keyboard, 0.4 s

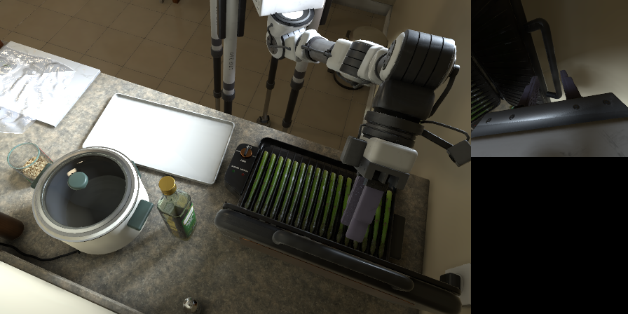R 176 420 135, -26 64 -72, -22 -77 -60, 43. Base. Camera 1756, 3 87 49, 100 -3 0

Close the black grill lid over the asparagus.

> r1 s2
